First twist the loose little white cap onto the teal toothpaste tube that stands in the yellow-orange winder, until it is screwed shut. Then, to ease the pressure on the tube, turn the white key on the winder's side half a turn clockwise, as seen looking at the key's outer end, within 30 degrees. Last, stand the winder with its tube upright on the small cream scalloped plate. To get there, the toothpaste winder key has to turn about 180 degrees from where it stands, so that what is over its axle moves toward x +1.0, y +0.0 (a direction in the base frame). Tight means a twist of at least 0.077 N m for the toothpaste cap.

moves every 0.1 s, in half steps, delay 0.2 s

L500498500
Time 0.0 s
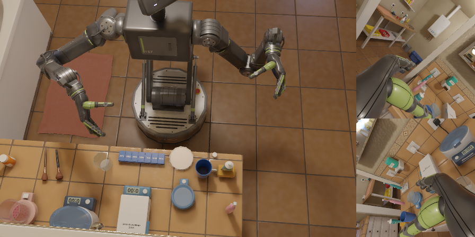C568 R422785363595513471468535412096t515488623i521606624m504606625r487607622l472604602e344818443 L572787397432513428428503569096t515512623i521394624m504394625r487393622l472396602e576857459

hold
Li501500500r500511501l500502501
R499498502 Li502500500m501500500r500542494l502524507
Li502500500m502500500r502563467l506554496
Lr503551448l507561468
Lr502523457l505538455
Ll501511465
Ll500500486
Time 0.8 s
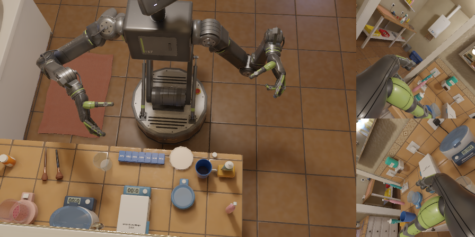C568 R422785363595513471468535412096t515488623i521606624m504606625r487607622l472604602e344818443 L572787397432513428427503569096t515512623i523394624m506394625r490460580l478459586e576857459

Lr500500498l500498495
Lr500500498l500499497
Ri501500500r500489501l500498501 Lr500500498
Ri502500500m501500500r500458494l502476507 Lr500500498l501500499
Ri502500500m502500500r502437467l506446496 Ll501500499
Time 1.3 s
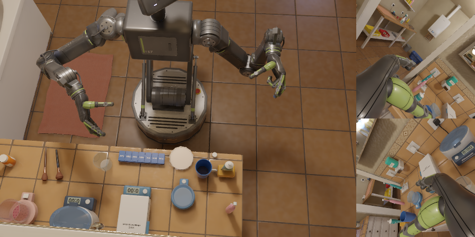C568 R422785363595513471468535412096t515488623i521606624m504606625r487604622l472604603e344818443 L572787397432513428427503569096t515512623i523394624m506394625r490461569l478461561e576857459

Rm502500500r503450448l507439468 Lr500500499
Rr502477457l505462455 Lr500499499
Rl501489465
Rl500500486 Lr500499499
Rr500500498l500502495
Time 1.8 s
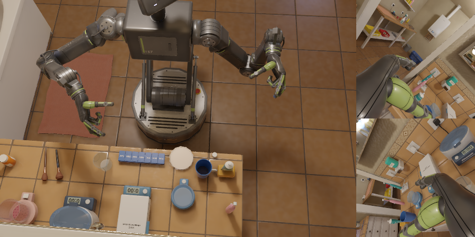C568 R422785363595513471468535412096t515488623i523606624m506606625r490539571l479538566e344818443 L572787397432513428427503569096t515512623i523394624m506394625r490460567l479461560e576857459

R498494499r500500498l500501497 L497494501
R498484499r500500498e500484500 L497484501e500486500
R500470500r500500498l501500499e500468500 L500468500e497470501
R500454500l501500499e500458500 L500456500e500456500
R500446500e502454494 L500446500e508450498
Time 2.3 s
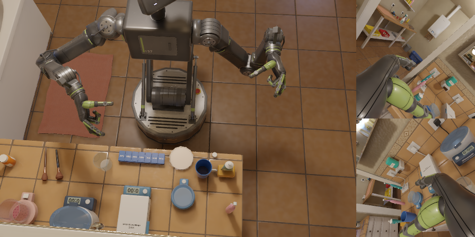C568 R421781363595513471468535412096t515488623i523606624m506606625r490539568l478539560e344815443 L572783397432513428427503569096t515512623i523394624m506394625r490460566l479461560e577854459

R500448500r500501499e501456496 L500448500e508450498
R499456502e500458500 L500454500e501456498
R497458501r500501499e499458502 L497456501e498458499
R497456501e500456500 L497456501e500458500
R500458500e500458500 L499458502e499460502
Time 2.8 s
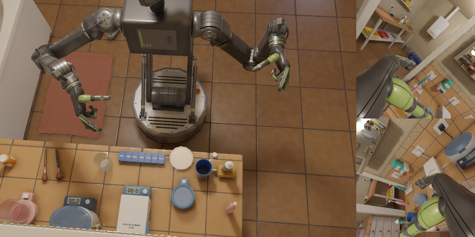C568 R422768363595513471468535412096t515488623i523606624m506606625r490540567l479539560e345803442 L572770397432513428428503569096t515512623i523394624m506394625r490460566l479461560e578841458

R500460500e500460500 L499458502e497460501
R499458502e500458500 L500458500e497458501
R499462502e499460504 L500462500e494464501
R499474502e497466508 L499474502e488474504
hold
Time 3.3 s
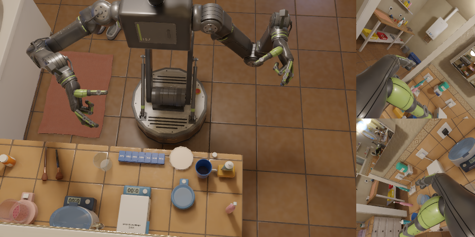C568 R422757363595513471468535412096t515488623i523606624m506606625r490540566l479539560e345791443 L572760397432513428428503569096t515512623i523394624m506394625r490460566l479461560e578830459

hold
hold
hold
hold
L496502485507504504500t500494501i500509501m500507500
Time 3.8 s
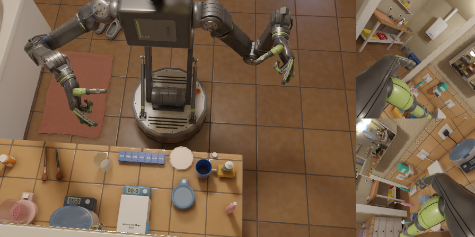C568 R421756363595513471468535412096t515488623i523606624m506606625r490540566l479539560e344789444 L572758397432513428427503569096t515512623i523394624m506394625r490460566l479461560e576828459

L489510466515506510500t500488501i500515501m500512500
L479520445524510514500t500487501i501514500m500512500
L469530428533516515500t500487500i501511500m500512500
L460542420535520512500t500488500i500512500m500512500
L453552420535520509500t500487500i500513500m500512500
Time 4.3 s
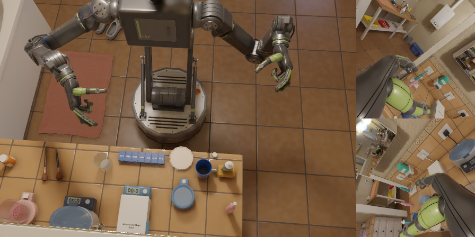C568 R422756363595513471468535412096t515488623i523606624m506606625r490540566l479539560e344789444 L568763386425518437434484574073t515498624i524411625m506408625r490460566l479461560e581823458

L446558427533520501500t500487500i500512500m500512500
L443564435531522494500t500489500i500505500m500512500
L442570443526522486500t500492500i500505500m500505500
L442574451522522479500t500498500m500505500
L442578458519522472500t500498500
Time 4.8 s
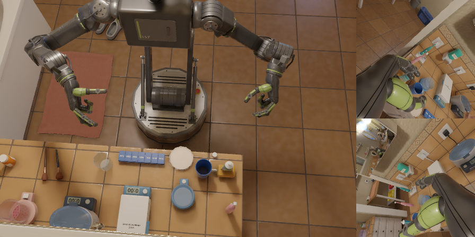C568 R422756362595513471468535412096t515488623i523606624m506606625r490540566l479539560e344789443 L553781368415534461449462577039t515480624i524426625m506426625r490460566l479461560e588814455

L443582463515522467500t500494499i500503500m500505499r500500499l500500499
L444584469513520460500t500498500i500501500m500501500l500501500e509468465
L448586474510520456500e500478457
L450590478509520451500i500499500l500500501e490488450
L452594482507518447500t500501500e476504443
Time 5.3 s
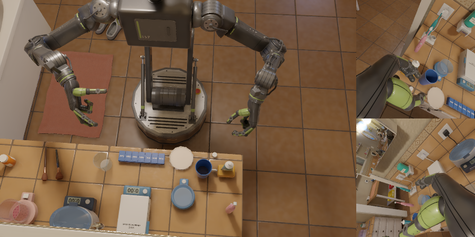C568 R422756362595513471468535412096t515488623i523606624m506606625r490540566l479539560e344789443 L538805358425565485453466582032t515477624i524430625m506429625r490460566l479461559e592805446

L454594486506518441500
L456596490504518437500r500500501
L461594490503516435500
L466592494502514436500
L476584493501512445500
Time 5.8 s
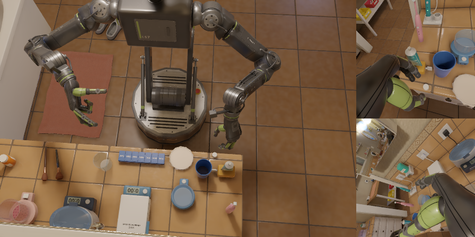C568 R421756362595513471468535412096t515488623i523606624m506606625r490540566l479539560e344789444 L528833355469595499454487588034t515478624i524429625m506429625r490460566l478461560e582809430

L487576494501510460500
L497560493500506478500
L503544495
L504522498498500499500
hold
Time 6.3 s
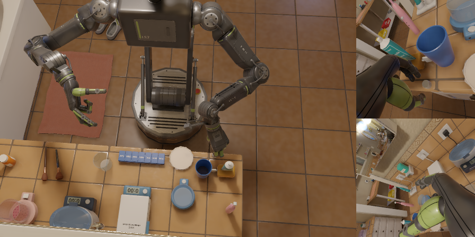C568 R421756362595513471468535412096t515488623i523606624m506606625r490540566l479539560e344789444 L526852352500600501459499591034t515478624i524429625m506429625r490460566l478461560e574816426

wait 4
L501496503
hold
hold
hold
L503510495
L506522487t500495500i500505500m500505500
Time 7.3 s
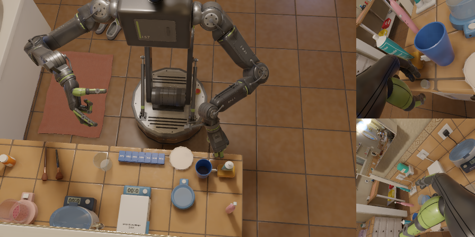C568 R421756362595513471468535412096t515488623i523606624m506606625r490540566l479539560e344789444 L526852352500600500459500591034t515478624i524429625m506429625r490460566l478461560e573816426

L503528488
L503530492i500505500m500505500
L501528498t500496500i500505500m500505500
L502524501t500496500i500505500m500505500
L499512502t500496500i500505500m500505500
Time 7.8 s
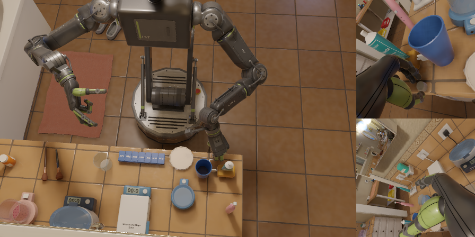C568 R421756362595513471468535412096t515488623i523606624m506606625r490540566l479539560e344789444 L527860350500600500459500591022t515472624i524435625m506435625r490460566l478461560e572818427

L501504503t500496500i500505500m501505500
Lt500498499i500501499m500501499
Lt501493498i499503499m500503498r500500498l501500498
Lt501487496i499505498m500505497r500500497l501500497
Lt501486496i499506498m500506497r500500497
Li499507498m500507498r500500497l501500497
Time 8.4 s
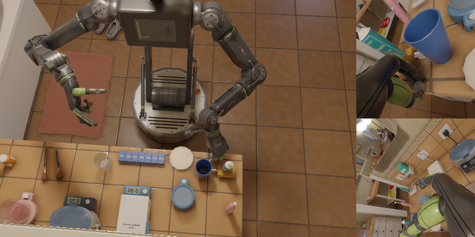C568 R421756362595513471468535412096t515488623i523606624m506606625r490540566l479539560e344789444 L527862350500600500459500591016t515469624i524439625m506439625r490460565l479461559e572819427

Lr500500497
Lr500500497l500500498
Lr500500497l500500498
L501496503
L498482506r500499497l500499498
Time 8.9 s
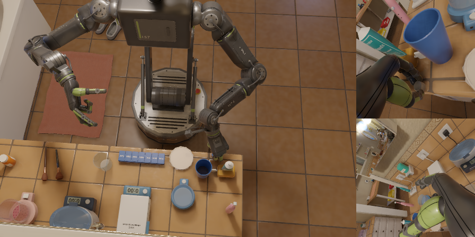C568 R421756362595513471468535412096t515488623i523606624m506606625r490540566l479539560e344789444 L527862350500600500459500591014t515469624i524439625m507439625r490460561l479461555e572819427

L494464508e506486492
L494436508e507478483
L498414503500498500500r500499498l500499498e506474477
L507400490
L516394477502498501500
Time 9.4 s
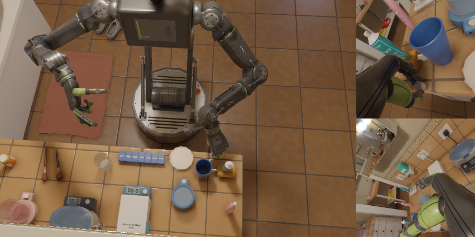C568 R421756362595513471468535412096t515488623i523606624m506606625r490540566l479539560e344789444 L526852351500600500459500591014t515469624i524439625m507439625r490459558l478460553e573815424

L520392470502498501500r499498499l500499499
L522394467500494500500
L528408456500484500500
L535428444500474500500
L535460444500466500500
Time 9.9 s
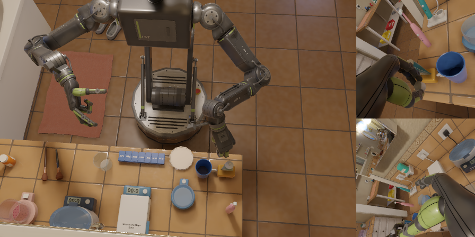C568 R421756362595513471468535412096t515488623i523606624m506606625r490540566l479539560e344789444 L531824343500600500455500589014t515469624i524439625m507439625r490457556l478458551e571804413

L533490452498466499500
L521510469498476499500
L513516485498486499500
L505512496
L502506501
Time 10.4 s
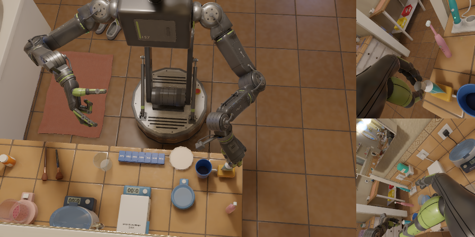C568 R421756362595513471468535412096t515488623i523606624m506606625r490540566l479539560e344789444 L538819331500600501434499575014t515469624i524439625m507439625r490457556l478458551e564801406

L502502501
hold
hold
hold
hold
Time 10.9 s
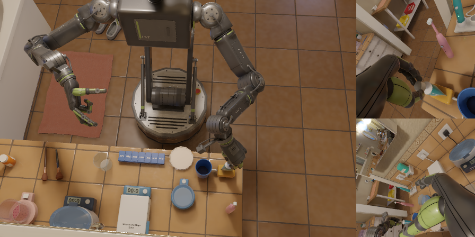C568 R421756362595513471468535412096t515488623i523606624m506606625r490540566l479539560e344789444 L539821330500600500433500574014t515469624i524439625m507439625r490457556l478458551e564802407

L503496499
L504498498
L503502499
L502506501
L502506501
L501508503e504498501
L501508503
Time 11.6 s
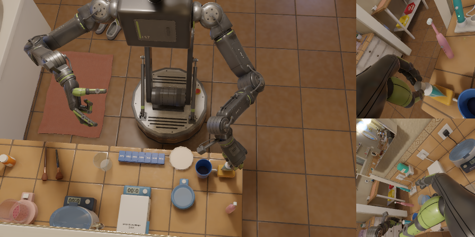C568 R421756362595513471468535412096t515488623i523606624m506606625r490540566l479539560e344789444 L539822329500600500433500574014t515469624i524439625m507439625r490457556l478458551e564802407

L501506503
hold
L501500503
hold
hold
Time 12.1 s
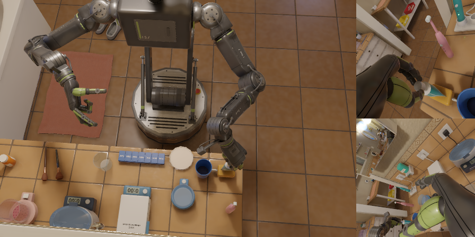C568 R421756362595513471468535412096t515488623i523606624m506606625r490540566l479539560e344789444 L539824329500600500433500574014t515469624i524439625m507439625r490457556l478458551e565802407

R508492513507496493500t500511501i500485501m500488500 L502500501500514500500
R516488526517492482500 L502500501500532500500
R528482544526484472500t500514501i501488500m500488500 L502500504502552501500t502487496m499506497
R538476557535476463500t500512500i501489500m500488500 L502500504502570501500
R543472565541470460500t500512500i500488500m500488500 L502500501500578500500
R545472569546464461500t500512500i500488500m500488500 L502502501500578500500
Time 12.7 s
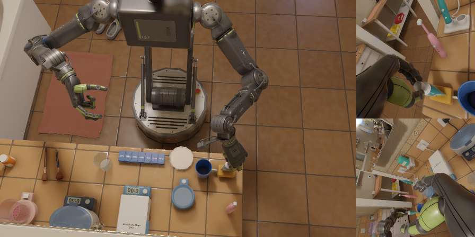C568 R426753369598501480483552416075t515501624i524590625m506593625r490540566l479539560e345790443 L539824330500600501457499590014t516469624i524439625m506440625r490457556l478458551e572801412

R547472570545460463500t500511500i500489500m500488500 L502500501502578501500
R545468569545458465500t500510500i500495500m500490500 L502502501502580501500
R537460566546458464500t500502500i500496500m500495500 L502502501501580503500t499487496m500505498
R528450562546458464500t500503500m500497500 L502502501501578503500
R515440556547462462500i500498500 L501502503500578500500
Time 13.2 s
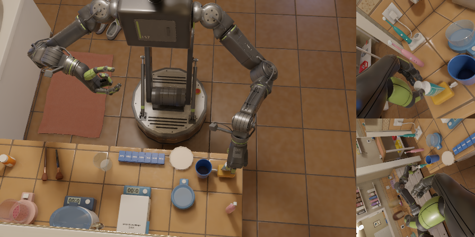C568 R438744388595468507530579447040t515518624i524574626m506574625r490540566l479539560e349794437 L539824329501600501529499596014t517469624i524439625m506440624r490457556l478458551e578798417

R506428552549464460500t501511498i499494499m500494498r500500498l500500498 L501502503500578500500
R501426549546464464500t500504499i500498499m500498499r500500499l500499500 L501502503502580501500
R500432543540466467500t500499500i500502500m500501500 L501502503503578499500
R499448533528472473500t499496501r500500501l500500501 L501502503501562498500t498488496
R499464526518480481500 L499502504500542500500
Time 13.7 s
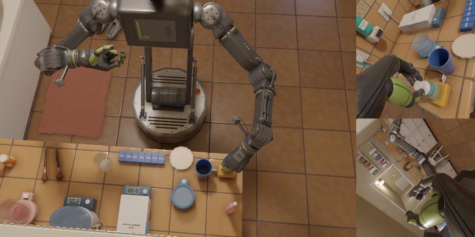C568 R440725402573433514567574500029t516525623i523569625m506570624r490540565l479539559e355797430 L539824329500600500585500552014t517468624i524439625m506440624r490457556l478458551e572795409

R500480514510490490500 L499502504502522501500
hold
R501498503 L501502503501502498500
hold
hold
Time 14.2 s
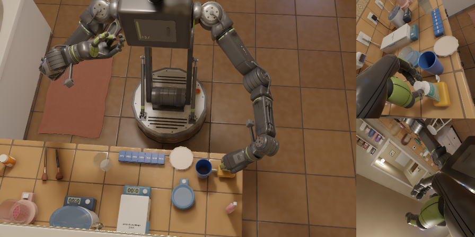C568 R439718406563423513575564517036t515521624i524573625m506572625r490540566l479539560e358799428 L539824329499600500596501528014t516469624i524439625m506440625r490457556l478458551e568792405

hold
hold
R501498503
R501498506
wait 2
R499498502
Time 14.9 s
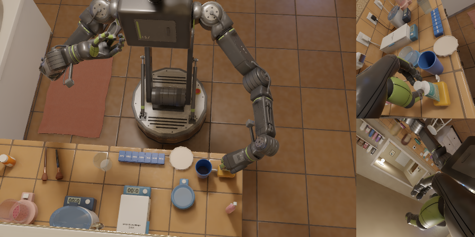C568 R439718407563423514575564517036t515521624i524573625m506572625r490540566l479539560e358799428 L539824329500600500596500527014t516469624i524439625m506440625r490457556l478458551e568792405

hold
R497490498503500495500 Lt499494498i499503499m500502499
R494476491511500491500 Lt500499500i500501500m500501500
R489458480521502480500 Lt500502500i500498500m500498500
R484438467530502470500 Lt500504500i500496500m500496500
R477428455536508461500 Lt500511500i500487500m500488500r500501502l500501501
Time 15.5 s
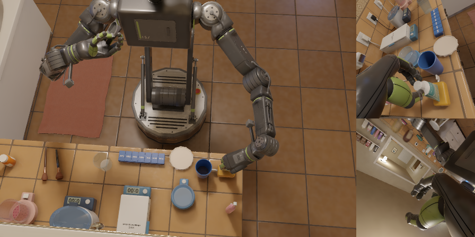C568 R438713404556418507580556521036t515521624i524573625m506572625r490540566l479539560e359799427 L539824329500600500596500527016t516470624i524438626m506439625r490457556l478458551e568792405

R469426443536516457500 Lt500521500i500477499m500476500r501504503l501503503
R462434431532526456500 L499488504t500517501i500482500m500481501r500501505l501501504
R458444423529536461500 L499472504m501489500r500501504l501501506
R450454420528542463500 L503462502503492507500r500498505
R439462422527544460500 L513464499506476519500r500501505l500501504
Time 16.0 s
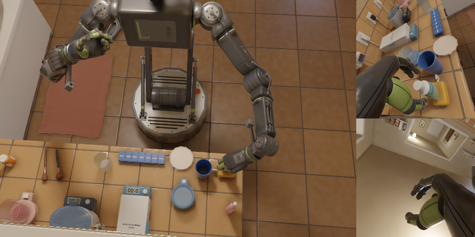C568 R428695385520406473597517516036t515521624i524573625m506572625r490540566l479539560e359795425 L540822329500600500596500527059t515490625i524416625m506416625r490459560l478460555e568791405

R432470425530544460500 L521476497510464531500r500501504
R429480430533542459500 L528494495516456537500
R430494433538534458500e478432514 L529502496522452539500l501500501
R441512433548520455500 L529506496526452540500
R465530438554502457500 L528506495529454539500
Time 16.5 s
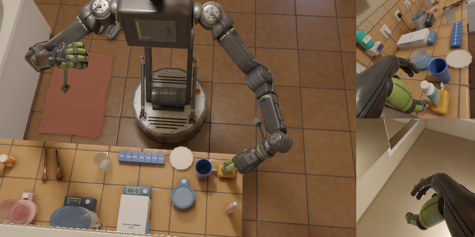C568 R408689364472419448596480478036t515521624i524573625m506572625r490540566l479539560e350778429 L544817328471595508579519558060t515491625i524416625m507415625r490460566l478461559e572793408

R493544449556486461500 L528508495532456539500
R522550464554472464500 L528504497534458535500
R548550482550460469500 L528506497540460534500
R563550492547454474500 L523512499541464533500
R568548493547452474500 L513524499537470530500
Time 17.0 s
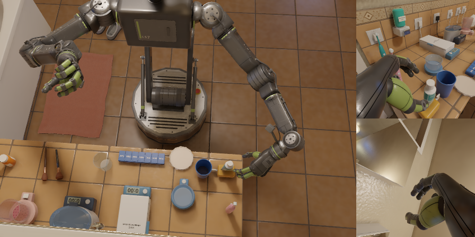C568 R409703350463466413589460478036t515521624i524573625m506572625r490540566l479539560e351770428 L551819327435574517541515590060t515491625i524416625m507415625r490460566l479461559e573795410

R568544503547452474500 L502538501529480522500
R569538520544450474500 L489548505517490511500
R570530540543448476500 L483548508
R570522557542446478500 L483542508
R572520566542446478500 L487526505
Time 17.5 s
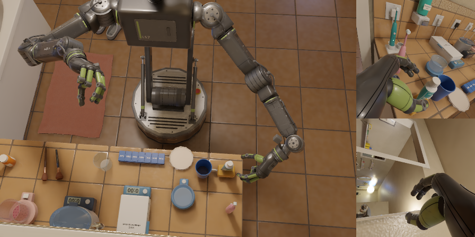C568 R430716352504511401583444497036t515521624i524573625m506572625r490540566l479539560e351766427 L551829327421558521525499597060t515491625i524416625m507415625r490460566l479461559e570799410

R570520564543446479500 L492510504
R569520562545448480500
R567518558544452482500
R558516547536460486500
R541512535527472489500
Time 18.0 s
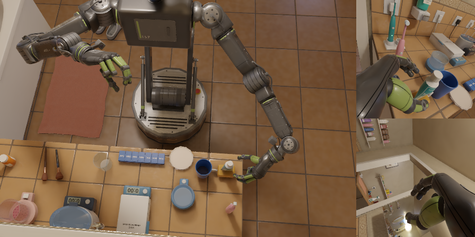C568 R451723369553541426568427508036t515521624i524573625m506572625r490540566l479539560e353764426 L549833327421558520525500597060t515491625i524416625m507415625r490460566l479461559e569801410

R523506523516482494500
R508500513507492497500
hold
hold
hold
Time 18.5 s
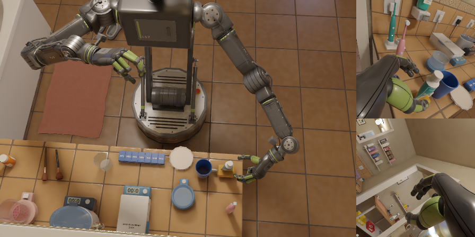C568 R458725375565547440563423507036t515521624i524573625m506572625r490540566l479539560e356765422 L549833327421558520525500597060t515491625i524416625m507415625r490460566l479461559e569801410

hold
hold
R496500502 L495496504
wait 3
L488502507t500496499i499505500m500505500
L476506510e511520520
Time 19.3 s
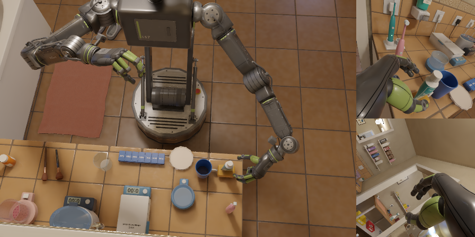C568 R458725375565547440563423507036t515521624i524573625m506572625r490540566l479539560e355766423 L549833327421558520525500597060t515491625i524416625m507415625r490460566l479461559e570801411

L470512511t499496500i500505500m500505500e510522521
L469514510t499496500i500505500m500505500
L470514509t500496500i500505500m500505500
L476512508t500496500i500505500m500505500
L486506507t500496500i500505500m500505500
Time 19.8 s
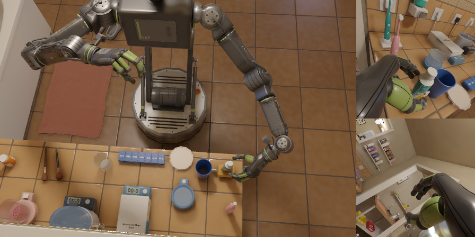C568 R458725375565547440563423507036t515521624i524573625m506572625r490540566l479539560e356766422 L543836329421558521525500597048t515485624i524423626m506423625r490460566l479461559e571807416

Lt500496500i500505500m500505500
R498498503 Lt500496500i500505500m500505500
Lt500496500i500505500m500505500
Lt500496500i500506500m500505500
Lt500496500i500506500m500505500
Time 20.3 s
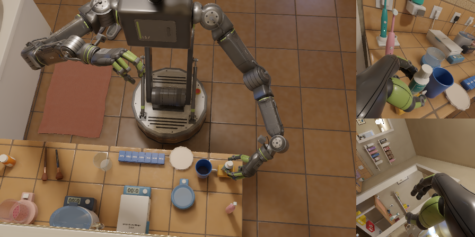C568 R458725374565547440563423507036t515521624i524573625m506572625r490540566l479539560e356766422 L541838330421558520525500597034t515480624i524430626m506430625r490460566l479461559e571808417

Lt500496500i500506500m500505500
Lt500496500i500506500m500505500
Lt500499500i500502500m500501500
Lt501487497i499506498m499505498r500500499l500500499
Lt502475492i498511495m499510495r500500497l500500497
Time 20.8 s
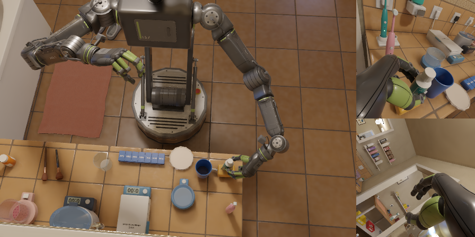C568 R458725374565547440563423507036t515521624i524573625m506572625r490540566l479539560e356766422 L541838330421558520525500597025t515476625i524437626m507436626r490460566l479461559e571808417

Lt503469488i497516493m499514493
R501500506 L499494502t503471489r500500497l501500497
R511508512498494506500 L505484506t503470489i497518494m500515494r500500497l501499498
R524518521494488513500 L510468514l501499498
R545532533488480521500 L509448530r500500497l500500498
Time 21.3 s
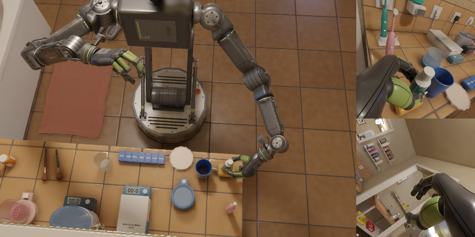C568 R458726375565547440563423508036t515521624i524573625m506572625r490540566l479539560e356766422 L541838330421558521525499597021t515473624i523437625m506437625r490460562l479461556e572808417

R562544544485472526500e538502465 L502434547
R572554551481466531500 L495428564498500499500i498517494r500499497l500500498
R575560553480464533500 L484426576
R574568551479460534500 L478428582501502498500
R571572546479458539500 L478426582501504498500t505470489m498515493r500499499l500499499
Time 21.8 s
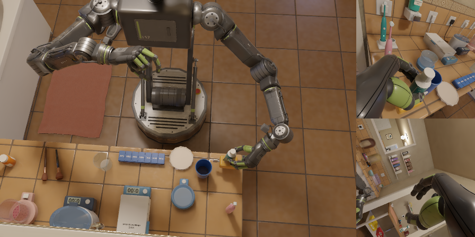C568 R473738385566556450574442533036t515521624i524573625m506572625r490540566l479539560e367767412 L542823341422559520525500597021t514473624i524438626m507437625r490460558l479460553e584806432

R565578539479456541500 L478428582498504499500
R561582539479452541500 L477432581498502499500
R554590532481450543500e584492465 L469444585499504497500r499499499l500499499e541446564
R545596523481450545500 L459464588499506497500
R533600515483450546500 L447504578499506497500
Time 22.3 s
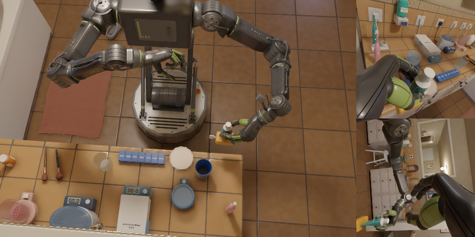C568 R492760396561571465566479572036t515521624i524573625m506572625r490540566l479539560e388767401 L536806363423561521526499597021t514473624i524438626m506437625r490459557l478459552e597795450

R526604508486450549500 L442542564501506496500
R516608498492450548500 L443568548501506496500
R510608492495450547500e589496493 L446580533499506494500
R502610489498452545500e588482499 L446586529499506494500
R499606487501454542500e586470505 L446584529499506494500
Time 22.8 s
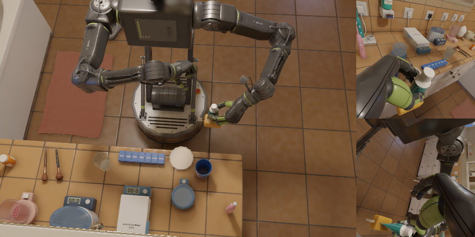C568 R499789399539590480526510596036t515521624i524573625m506572625r490540566l479539560e412767396 L523815381427564525531498595021t514473624i524438626m506437625r490458556l478458551e598796459

R496594488504462534500e579486508 L447586532501504496500
R498572489503472524500e566502509 L449578528498504496500
R498570492502484516500 L450580527499504494500
R501566496499492509500 L455570523499504494500
R504554498 L468550519
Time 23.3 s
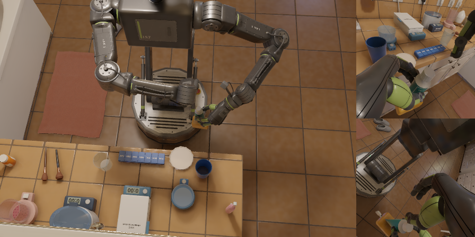C568 R499815395513599493488509599036t515521624i524573625m506572625r490540566l479539560e430766398 L509839388431567528535497594021t514473624i524438626m506437625r490458556l478458551e593808460

R504542501 L478534514499502497500
R502520501500500500500 L490516508
hold
R499498502 L499496502
Lt506470488i497517493r500499499
